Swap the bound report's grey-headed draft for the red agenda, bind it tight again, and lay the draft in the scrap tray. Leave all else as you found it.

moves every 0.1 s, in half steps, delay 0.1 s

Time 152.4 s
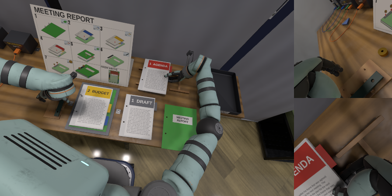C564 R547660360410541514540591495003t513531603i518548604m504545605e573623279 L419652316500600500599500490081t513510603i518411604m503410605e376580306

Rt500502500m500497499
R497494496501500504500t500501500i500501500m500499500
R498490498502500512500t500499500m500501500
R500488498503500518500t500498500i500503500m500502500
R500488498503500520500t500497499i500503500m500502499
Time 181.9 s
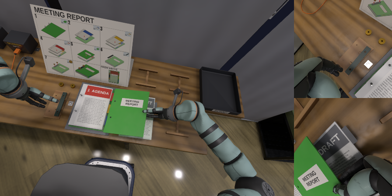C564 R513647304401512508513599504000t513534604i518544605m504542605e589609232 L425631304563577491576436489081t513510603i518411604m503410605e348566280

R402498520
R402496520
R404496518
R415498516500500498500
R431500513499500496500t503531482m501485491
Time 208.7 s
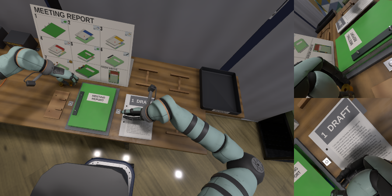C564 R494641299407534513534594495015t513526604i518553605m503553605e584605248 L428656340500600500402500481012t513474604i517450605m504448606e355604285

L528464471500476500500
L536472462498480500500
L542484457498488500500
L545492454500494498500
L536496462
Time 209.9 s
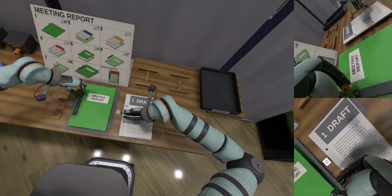C564 R494641299407534513534594495015t513526604i518553605m503553605e584605248 L441650327501600500406501466012t513474604i517450605m504448606e355603284

L500504498500500502500
L501510496
L501514496
L499514496
L499512496
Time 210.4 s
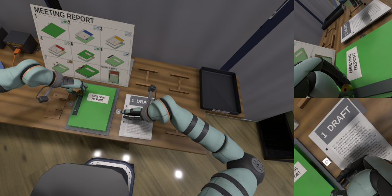C564 R495641299407534513534594495015t513526604i518553605m503553605e584605248 L441654326500600500406500466012t513474604i517450605m504448606e355605284

L499510496
L500506498
L500502498
L500502498
hold
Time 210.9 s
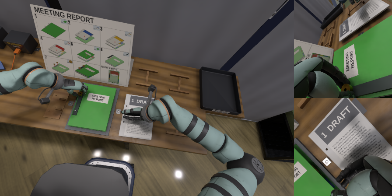C564 R494641299407534513534594495015t513526604i518553605m503553605e584605248 L441656326500600500406500466012t513474604i517450605m504448606e356606284

hold
L500498498500544502500t502475490i500515494
L498498498500588502500t502477491
L498498498500602500500t501478492i499513495m500509496
L500498498500602500500t501479492i498512495
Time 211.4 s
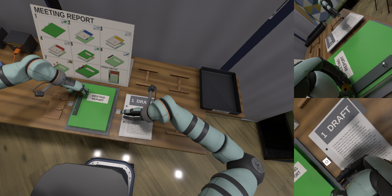C564 R494641299407534513534594495015t513526604i518553605m503553605e584605248 L441656326499600500400499508012t513474604i519450605m504448606e359604287

L500498498498602500500t501480492
L500498498500604500500m501508497
L500498498500604500500t501480493i500511496
L500498498500604502500t500480493m501507497
L500496498500604502500
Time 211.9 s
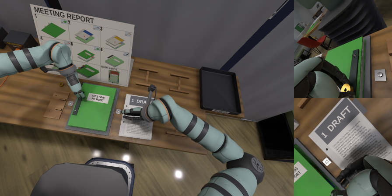C564 R494641299407534513534594495015t513526604i518553605m503553605e584605248 L440656326500600500461500592012t514475604i518451605m504449605e382594302

L500496498500604502500
L500498498500604502500
L500498498502604502500
L500496498502604502500
L500496498500604502500
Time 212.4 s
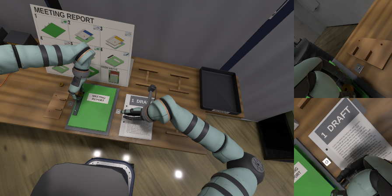C564 R495641299407534513534594495015t513526604i518553605m503553605e584605248 L440656327500600500547500588013t514475604i518450605m504449605e399585306

L500498498500604502500t499481493i499510496m500507497
L500498498502604502500
L500496498502606500500
L500496498500606500500t499481493i499511496
L499498496500604500500e491468497
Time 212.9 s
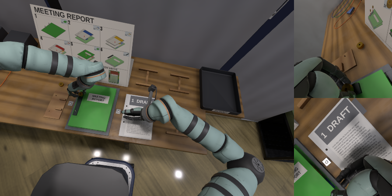C564 R495641299407534513533594495015t513526604i518553605m503553605e584605248 L441656327500600500600500509013t514475604i518450605m503449605e408573306

L499498496500604500500
L499496496500604500500
L499496496502604500500
L499498496500604498500
L499496496500598498500
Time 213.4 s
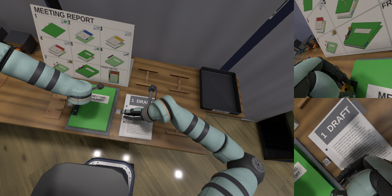C564 R495640299407534513533594495015t513526604i518553605m503553605e584605248 L441656327499600500555500417012t514474604i518450605m503449606e401561304

L499496494500562498500
hold
hold
hold
Lt499486496i499508497m500506498
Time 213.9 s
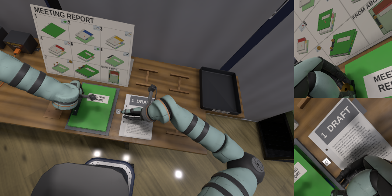C564 R495641299407534513533594495015t513526604i518553605m503553605e584605248 L441656327499600500531500405012t514474604i518450605m503448606e397559303

L497498496500498500500t499495499i500503499m500502499
L497498496500496500500t500501500i500499500m500499500
L499498496500488498500t500501500i500499500
L500498498502454498500t500502500i500499500m500498500
L498498498502418500500t500502500i500498500m500498500
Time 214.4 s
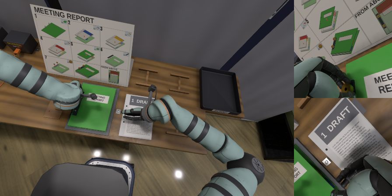C564 R495640299407534513534594495015t513526604i518553605m503553605e584605248 L441656327500600500547500412017t514477605i519448606m503446606e400560304

L500498498500402500500t500505500i500493500m500494500e538534508
L500496498500398500500i499493499m500495499
L500496498500398500500t499503500
L500498498502400500500t499500500i499499500
L498498498502400500500
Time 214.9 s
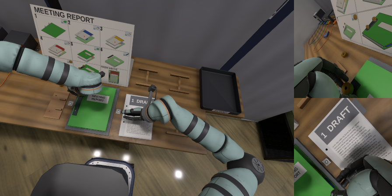C564 R495641299407534513533594495015t513526604i518553605m503553605e584605248 L441656327500600500598500480028t513481605i518440605m503441605e407568305

L498498498500400500500
L498498498500400500500
L498498498502400500500e482548503
L498498498502400500500
L496498499500400500500
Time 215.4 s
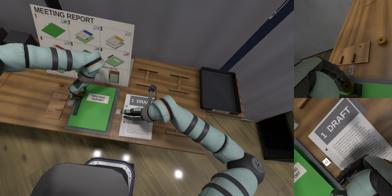C564 R495641299407534513533594495015t513526604i518553605m503553605e584605248 L442656327499600500564500577027t513480605i518441605m503441605e405581306

L496498499500400498500
L496498499502398498500
L496498499502398500500
L497498496500400500500
L499498496500400500500
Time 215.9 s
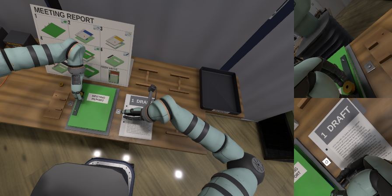C564 R495641299407534513533594495015t513526604i518553605m503553605e584605248 L441656327499600500472500596027t513480605i518441605m503441605e387593303

L498498498502398500500
L498498498502400498500
L500496498502400498500
L500498498502398500500e429534451
L501498496502398500500
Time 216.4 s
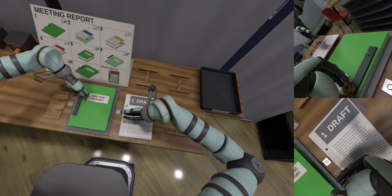C564 R494640299407534513533594495015t513526604i518553605m503553605e584605248 L441656327498600499408499540027t513480605i518441605m503441605e368600295

L501496496504398499500
L501496496504406497500
L504496497501444496500
L504496497502482498500
hold
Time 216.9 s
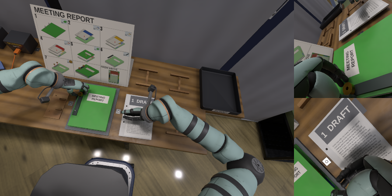C564 R494640299407534513534594495015t513526604i518553605m503553605e584605248 L441656327500600500406500466027t513480605i518441605m503441605e356605285

L502496498500500500500
hold
L499496496t500497500i500503500m500502500
L497498494500502498500t500495500i500506500m500505500
L497498492500504498500t500495500
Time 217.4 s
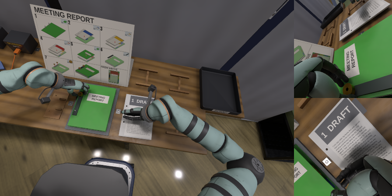C564 R494640299407534513534594495015t513526604i518553605m503553605e584605248 L441656327500600500406500466024t513479605i518443606m503442605e356605285

L497496494500504500500t500495500i500506500m500505500
L499496496500504500500t500496500m500505500
L500498498500504500500t500499499i500502499m501500500
L500498498500512500500t500492498i500506498m500501499
L500498498500546502500t501485495i500510496m500503498
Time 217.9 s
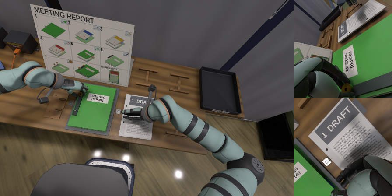C564 R495641299407534513534594495015t513526604i518553605m503553605e584605248 L441656326500600500404500471016t513476605i518447606m504446605e355605284

L500498498500582502500t502481494i499513496m500505498
L500496498500598500500t501483494m500505498
L502496500500602498500t501483494i499512496m501506498
L502496500500604498500
L502496498500604500500
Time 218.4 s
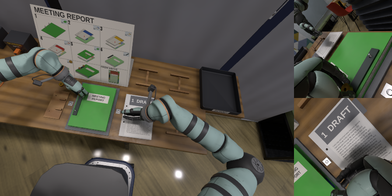C564 R494641299407534513534594495015t513526604i518553605m503553605e584605248 L441656326501600500418501558013t514473604i518449605m504447605e369600295

L502496498500602502500m500505498
L501496496500602502500
L503496495500602502500
L503496495500602502500
L503496495500604500500
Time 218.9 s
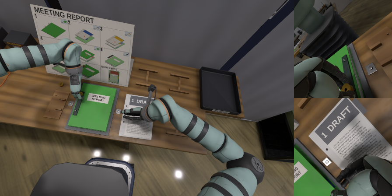C564 R494641299407534513534594495015t513526604i518553605m503553605e584605248 L441656326501600500492500600013t515474604i518450605m503448604e388591304

L503496493502604500500
L503496493502602502500t498481493m500503499
L501496494500602502500
L501496494500604502500
L501496494502604502500t496481493
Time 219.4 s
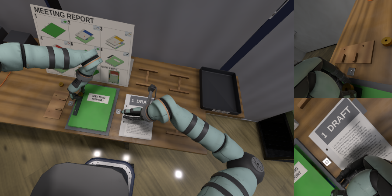C564 R495641299407534513533594495015t513526604i518553605m503553605e584605248 L441656327501600499584500554013t516474604i518449605m503449604e407577306

L501496492502602500500
L499496492500602500500e502468498
L499496492500604500500e491470497
L499496492500604500500
L499496492500602500500
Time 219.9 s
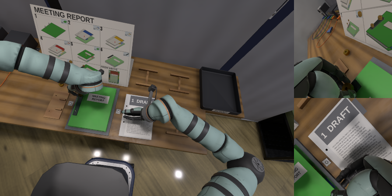C564 R495641299407534513533594495015t513526604i518553605m503553605e584605247 L441656327500600499595500469013t516474604i518448606m503448605e407569306

L497496492500602500500t496482493
L497496492500602498500
L497496492500596498500
L495496493500560498500t497484494i499513495m501506498
L495496493
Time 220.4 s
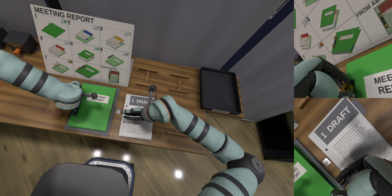C564 R495641299407534513533594495015t513526604i518553605m503553605e584605247 L441656327500600499532500405013t514473604i518448606m503447605e396559303

hold
L497496492500500500500
L495496493
Lt498488496i499510496m500505498
L495496495500498498500t499496499i500504499m500502499
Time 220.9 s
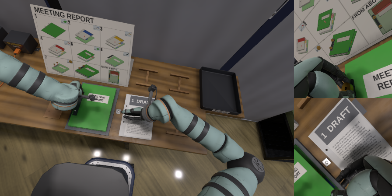C564 R495641299407534513533594495015t513526604i518553605m503553605e584605248 L441656327499600500530500405013t513473604i518447606m504446605e396559303

L495496495500496498500t500501500i500499500m500499500
L495496495500494500500t500501500i500499500m500499500
L497498494500488500500t500502500i500498500m500498500
L497498496502454498500t499502500i499499500m500498500
L498498498502416500500t499505500i499496500m500495500
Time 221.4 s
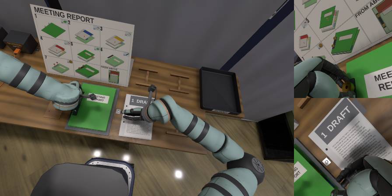C564 R495640299407534513534594495015t513526604i518553605m503553605e584605248 L441656326500600500540500408018t514475604i519444606m504444606e397559304

L500498498500402500500i499496499m500497500
L502498498500400500500i500497499
L500498498500398500500i500499499e525540506
L500496498500398500500i500501500
L498498498500400500500
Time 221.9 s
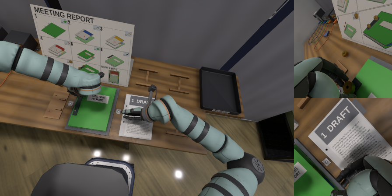C564 R495641299407534513533594495015t513526604i518553605m503553605e584605248 L441656326500600500598500480026t513479604i518440605m504441606e407567305

L498498498500400500500
L498498498500400500500
L498498498500400500500
L498498498500400500500e470548501
L496498499500400500500
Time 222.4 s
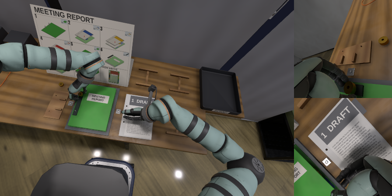C564 R495641299407534513533594495015t513526604i518553605m503553605e584605248 L441656326500600500564500577026t513479604i518441605m504441606e404581306

L496498499500400500500
L497498496500400500500
L497498496500400500500
L498498498502400500500
L498498498502400500500
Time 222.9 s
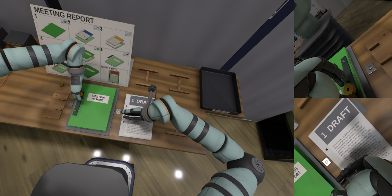C564 R495641299407534513533594495015t513526604i518553605m503553605e584605248 L441656326500600500482500598026t513480604i518441605m504441606e390590305

L497498496500400500500
L498498498500398498500
L500496498502398498500
L500496498502398500500e429532451
L501498496502398500500
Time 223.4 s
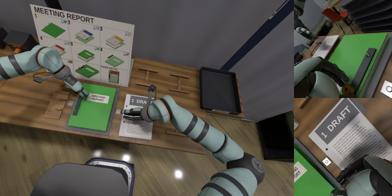C564 R494640299407534513533594495015t513526604i518553605m503553605e584605248 L441656326499600499408500539026t513480604i518441605m504441606e367600294

L501498496502400500500
L502496498502406498500
L504494497502442498500
L503496495502480498500
L502498498
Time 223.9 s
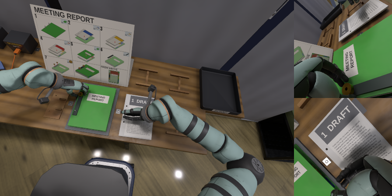C564 R494640299407534513534594495015t513526604i518553605m503553605e584605248 L441656326500600500406500466026t513480604i518441605m504441606e355604284

hold
L500496498500502500500t500498500i500503500m500503500
L499498496500504500500t500496500i500505500m500506500
L497498496500506502500t500496500i500505500
L498498498500506502500t500496500i500505500m500506500
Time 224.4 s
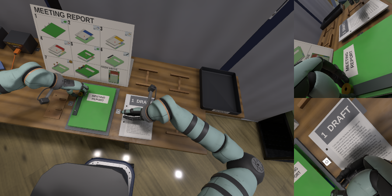C564 R494640299407534513534594495015t513526604i518553605m503553605e584605248 L441656326500600500405500467020t513478604i518445605m504444606e355604284

L500498498500504500500t500496500i500505500m500501499
L500498498500504500500i500500499
L498498498500512500500i500503499m500503499
L498498498500546500500t500491497i499507497m500506498
L500498498500582500500t501488496i499510497m500507498
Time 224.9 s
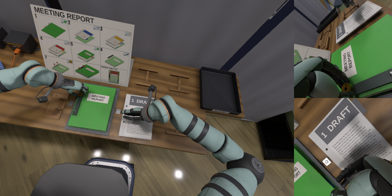C564 R494640299407534513534594495015t513526604i518553605m503553605e584605248 L441656326499600500402499479016t513474605i518447605m504446605e356604285

L500498498500598500500t500487496i499511497m500507498
L500498498500602500500t500486495i500511497m500507498
L500496498500602500500t500484494i500512496
L502496498500602500500t500483494
L502496498500604500500i499510496
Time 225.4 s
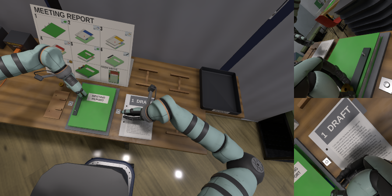C564 R494641299407534513534594495015t513526604i518553605m503553605e584605248 L440657326500600500425500566013t514474604i518450605m503448605e369599296

L502496498500604502500
L502496498500602502500
L501496496500602502500
L501496496500602502500
L501496496502604502500
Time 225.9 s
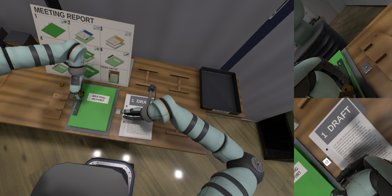C564 R494641299407534513534594495015t513526604i518553605m503553605e584605248 L440657326501600500512500599013t514475604i518450605m503449605e392589305

L501496494502604502500
L501496494500604502500
L501496494500602502500
L501496494500602502500t497482493m500504498
L501496494500604502500
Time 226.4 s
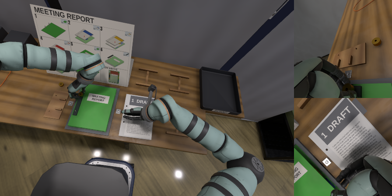C564 R495641299407534513533594495015t513526604i518553605m503553605e584605248 L441657327500600500589500545013t516475604i518450605m503449605e407577306

L499496492500604500500
L499496492500602500500e487466496
L499496492500602500500t495483494e481472497
L497496492500604500500
L497496492500604500500
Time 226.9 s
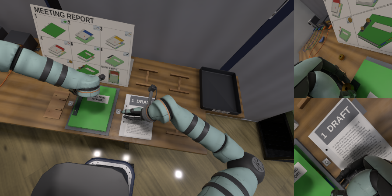C564 R495641299407534513533594495015t513526604i518553605m503553605e584605247 L441656327499600500587500451013t516474604i518448605m503448605e406567305

L497496492500602498500
L497496492500594498500
L494496491500560498500
hold
hold
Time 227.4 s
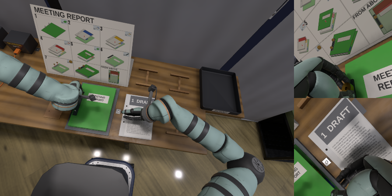C564 R495641299407534513533594495015t513526604i518553605m503553605e584605248 L441656327500600500530500405013t514473604i518448605m503447605e396559303

L495496495500500500500
hold
L495496493t497488496i499509497m501505498
L495496493500498498500t499496499i500503499m500502499
L495496495500496498500t500501500i500499500m500499500
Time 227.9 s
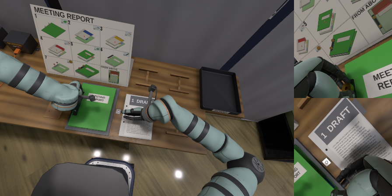C564 R495641299407534513533594495015t513526604i518553605m503553605e584605248 L441656327499600500530500405013t514473604i518447605m503447606e396559303

L495496495500496498500t500501500i500499500
L497498494500488500500t499502500i500499500m500498500
L497498496500454500500t499502500i500498500m500498500
L498498498500418498500t499504500i500497500m500496500
L500498498500400500500
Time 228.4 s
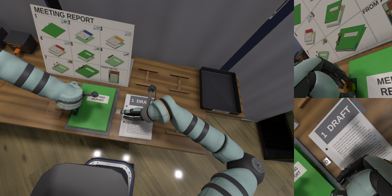C564 R494641299407534513534594495015t513526604i518553605m503553605e584605248 L440656326500600500562500421021t514477604i519443606m503444606e401562304

L502498498500398500500m500497500
L502498498502400500500i499499500
L498496498502400500500t499501501
L498498498500400500500e509546505
L498498498500400500500t499501500
